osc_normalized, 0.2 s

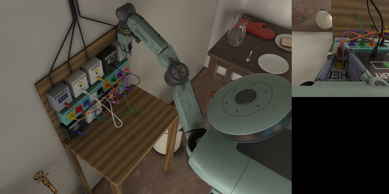R 805 -242 309, 1 0 -100, -1 100 0, 11. Base. Camera 81 568 1250, 39 -51 -77, -80 -60 0

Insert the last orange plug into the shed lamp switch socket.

[0.000, 0.000, 0.000, 0.000, 0.000, 0.000, 0.62, 0.000, 0.000, 0.000]
